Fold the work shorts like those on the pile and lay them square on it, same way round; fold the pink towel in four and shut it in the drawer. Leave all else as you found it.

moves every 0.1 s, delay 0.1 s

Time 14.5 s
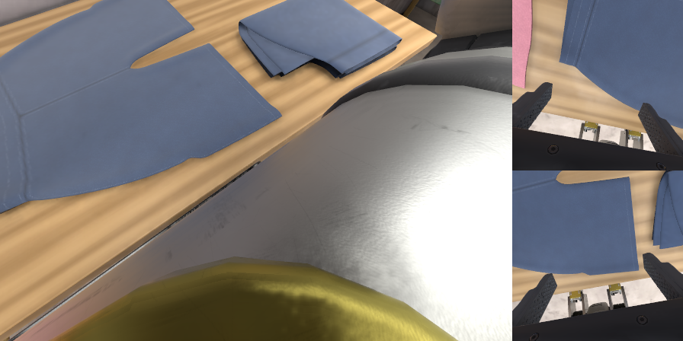C569 R467509322500600500579500561110e538468323 L416528276500600500579500561110e391485209 E462569

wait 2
E506495
E527476
E559448
E591419
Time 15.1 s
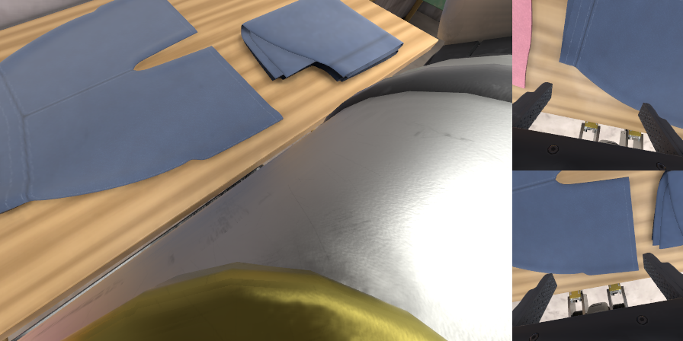C567 R470510323500600500581500559110e541468321 L417528278500600500581500559110e390485212 E464567

E612401
E614399
E596415
E562444
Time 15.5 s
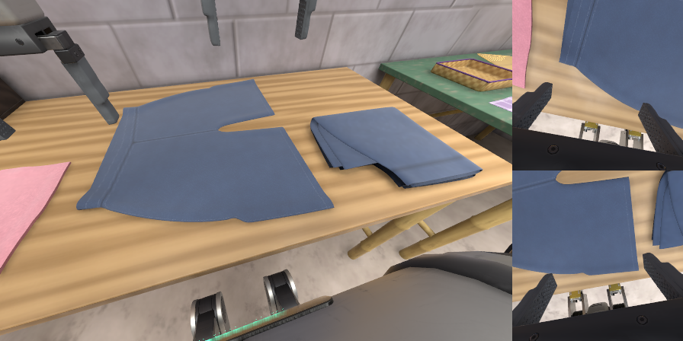C546 R507516322500600500598500521110e572474291 L441534302500600500598500521110e389491253 E488546

hold
hold
hold
hold
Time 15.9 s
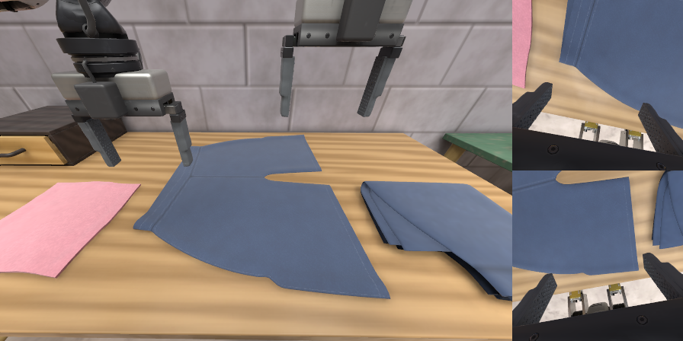C535 R526520316500600500600500499110e583478273 L458538310500600500600500500110e396495274 E500535

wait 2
E499500
E485500
E457500
E422500
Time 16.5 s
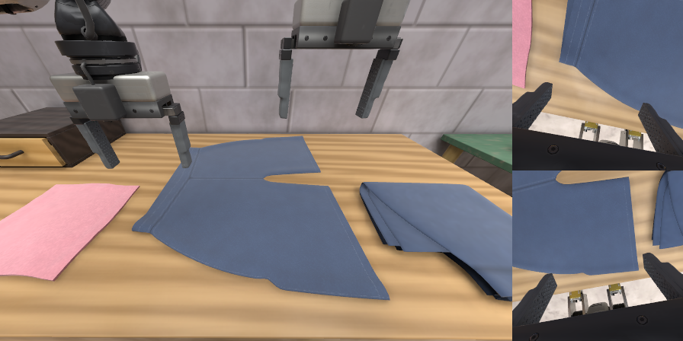C535 R524520317500600500600500502110e582478275 L455538309500600500600500502110e395495271 E498535

E391500
E372500
E369500
E382500
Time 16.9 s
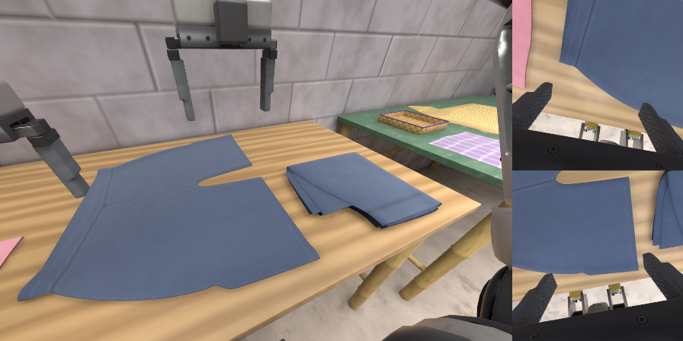C535 R484520319500600500589500545110e553478306 L425538282500600500589500545110e387495222 E473535

E409500
E445500
hold
hold
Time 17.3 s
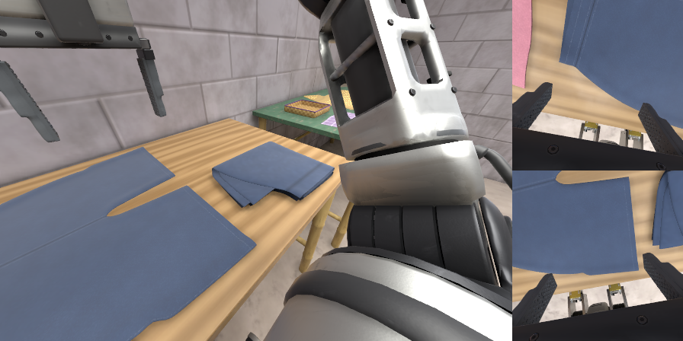C535 R452520307500600500566500575110e521478320 L410538251500600500566500575110e397495181 E451535

hold
hold
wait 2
B502500500
B511500500
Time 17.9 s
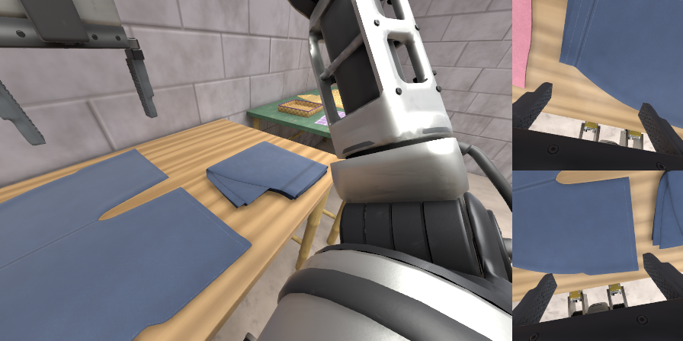C535 R450520306500600500565500576110e520478321 L410538249500600500565500576110e398495179 E450535

B524500500
B534500500
B533500500
B521500500
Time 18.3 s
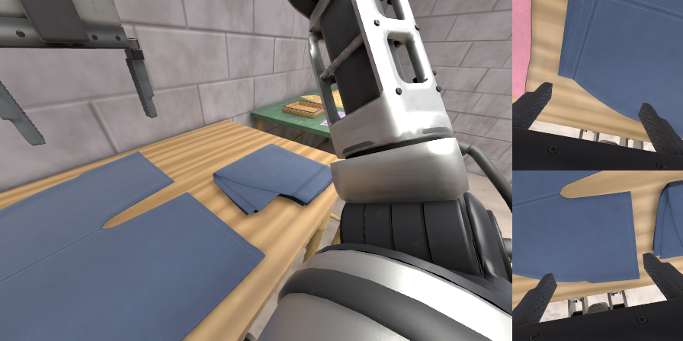C535 R450520306500600500565500576110e521478319 L410538249500600500565500576110e400495178 E450535

hold
hold
hold
hold
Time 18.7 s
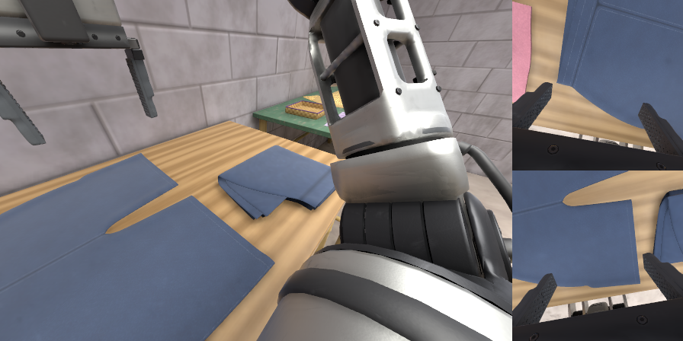C535 R450520306500600500565500576110e519478321 L410538249500600500565500576110e398495179 E450535

hold
hold
E510500
E534499
E567497
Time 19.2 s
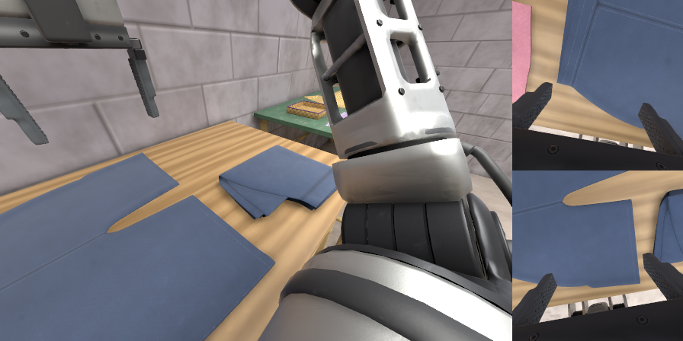C535 R452520307500600500566500575110e521478320 L410538251500600500566500575110e397495181 E451535

E600496
E623495
E632495
E624495
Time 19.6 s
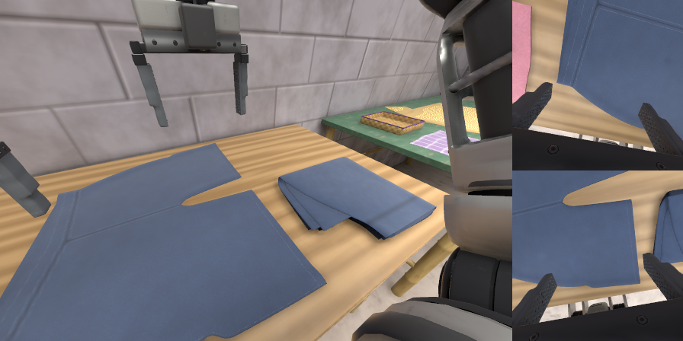C534 R487520319500600500591500542110e556479303 L427539285500600500591500542110e387495226 E475534

E601496
E566497
hold
hold
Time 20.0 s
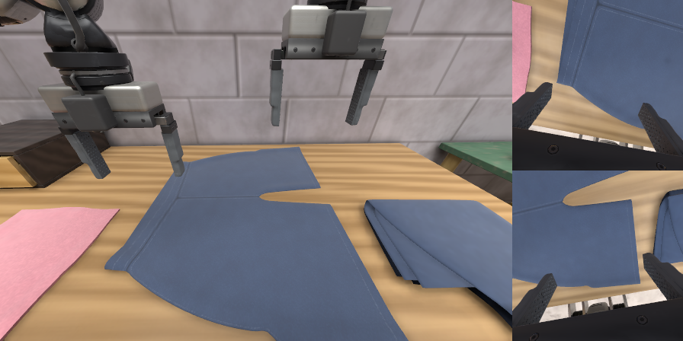C533 R525521316500600500600500502110e582479274 L456539309500600500600500502110e395496271 E498533

hold
hold
hold
hold
R502507513502500500496 L498504511501500500496
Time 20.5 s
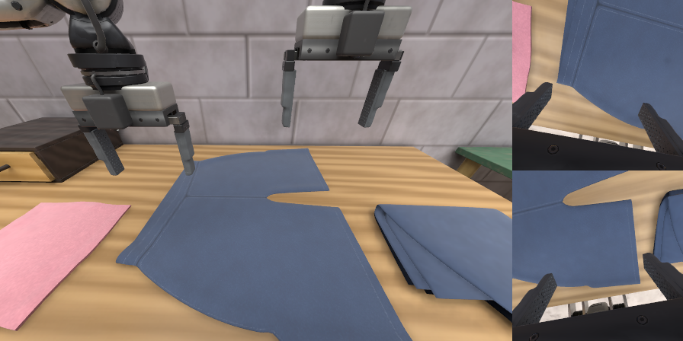C533 R527521316500600500600500499110e583479272 L458539310500600500600500499110e397496274 E500533

R504514527504500500492 L497509522503500500492
R505518534505500500500 L496512527503500500500
R505517533506500500496 L496511527503500500496
R506516532506500500500e497507509 L496510526504500500500
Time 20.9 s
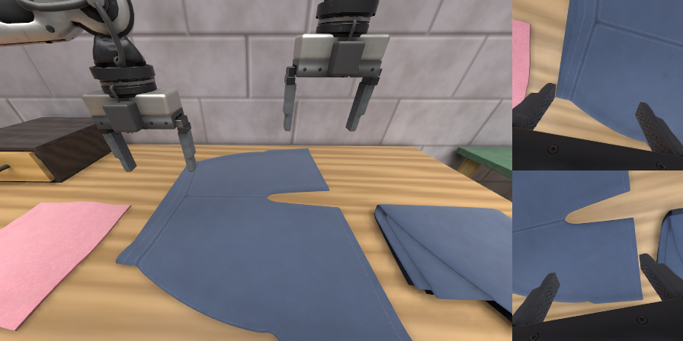C533 R529526326500600506600500499098e582482276 L457543319500600503600500499098e397498277 E500533

R506517533506501500496e495506509 L496510526504501500496
R505517533506500500500 L496510526504501500500
R505516533506500500496 L496510527503500500496e506503508
R506516533505500500500 L497510527503500500500e507502508
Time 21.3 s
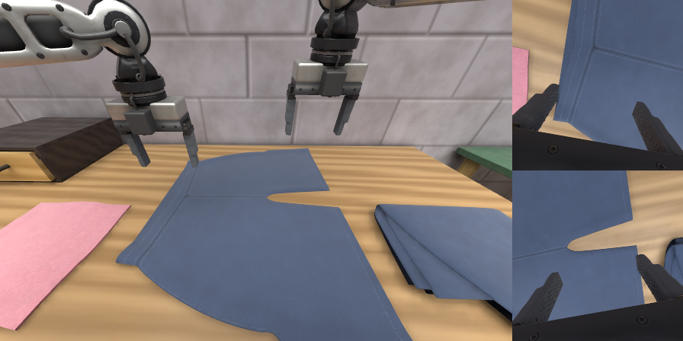C533 R531533340500599514600500499090e581485280 L455547330500600508600500498090e399500280 E500533

R505516532505500500496 L497510526504500500496
R505517532506500500500 L496510526504500500500
R505517532506501500496 L496511526503500500496
R505516533506501500500 L496511527503500500500
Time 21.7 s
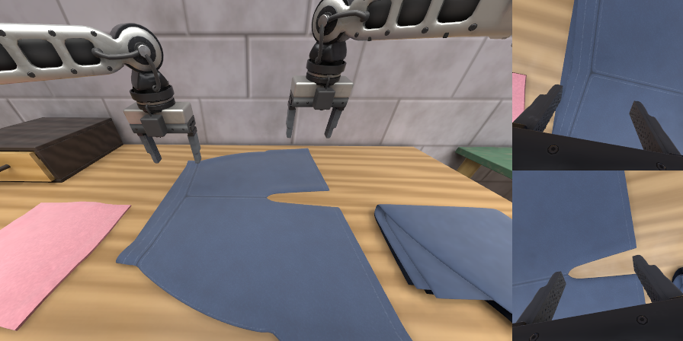C533 R534541354500598521600500498082e579490286 L454551342500599513600500498082e402502284 E500533

R505516533506500500496 L496510527504500500496
R506516533506500500500 L496510526504500500500
R505517532506500500496 L496510526504500500496
R505517532506500499500 L497510526504501500500
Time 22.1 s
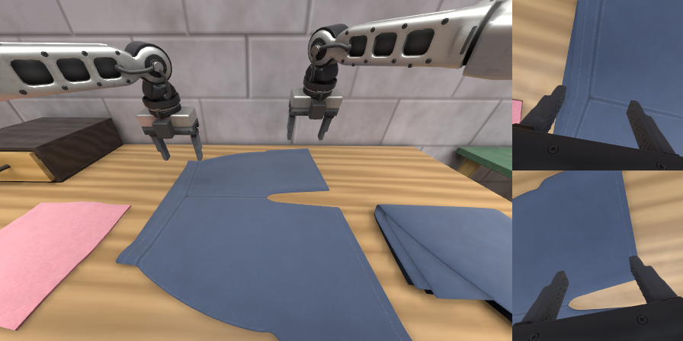C533 R536547368501596529600500498074e576496291 L452556353500598517600500498074e405505288 E500533

R505516533506500499496e486514511 L496510527504500500496
R505515533506500500500 L496510526503500500500
R505516533506500500496 L496510526503500500496
R505516532505501500500 L497510526504501500500
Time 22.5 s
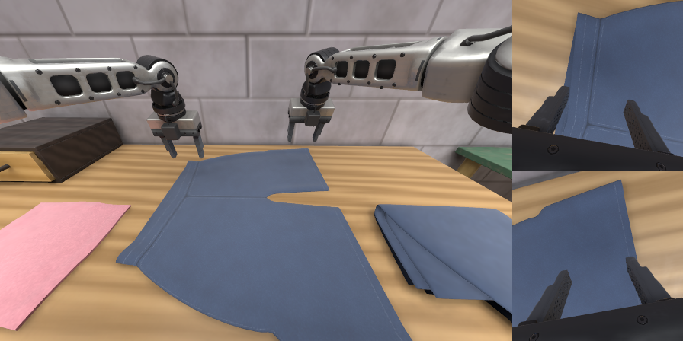C533 R538554382501593537600500498066e570503296 L451560364500598522600500498066e409509292 E500533

R505515530505501500500 L497510525504500500500
R503509519504500500500 L498506516
hold
R500499500
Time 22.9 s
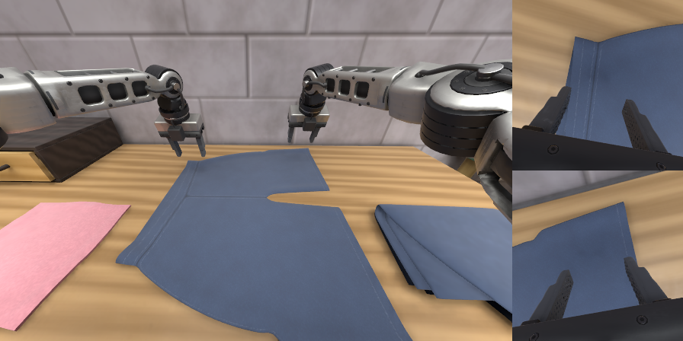C533 R540560392501591542600500497066e563512301 L450563373501597526600500498066e413512296 E500533

hold
R500501502 L499501501
R502505507503500500500 L499503505501500500500
R503510512505500500500 L500507510502500500500e504501501
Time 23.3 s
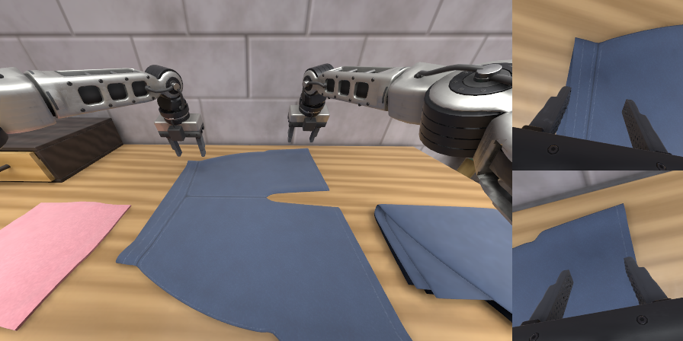C533 R540560393501590543600500497066e563512301 L450563373501597526600500498066e413512296 E500533

R504512514506500500500 L500510512503500500500
R503512514507500500500 L500510512504500500500
R503512513507500500500 L500511510504500500500
R503512513507500500500 L500510510503500500500
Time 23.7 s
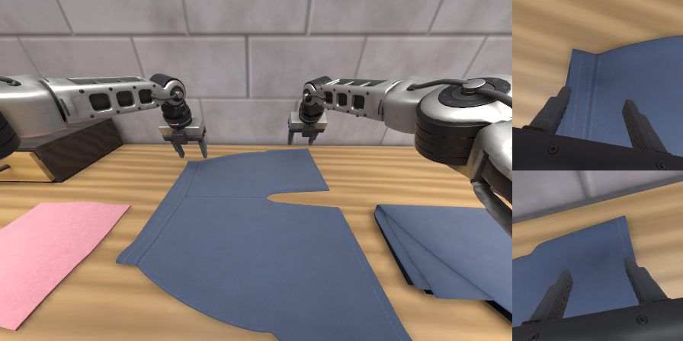C533 R542565399502586551600500497066e564515302 L449568378501595531600500498066e415514297 E500533

R503513513507500500500 L500511510503500500500
R503513513506500500500 L500511510503500500500
R503514512506500500500 L500511508503500500500
R502513511507500500500 L500512508503500500500
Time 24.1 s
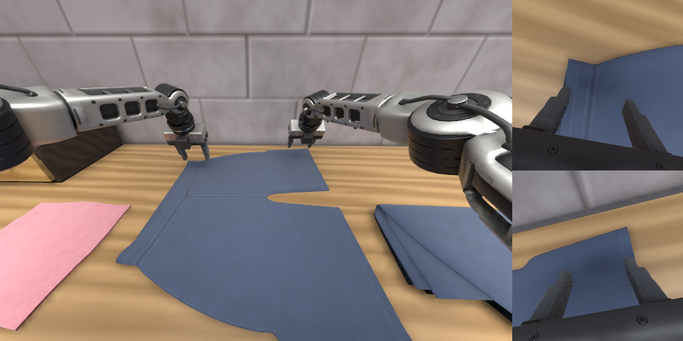C533 R543570404502581559600500497066e564520303 L450572382501594535600500497066e416517298 E500533

R501514511505500500500 L500512507503500500500
R501514510503500500500 L501512507
R500516509502500500500 L501514506
R501514509 L501513505
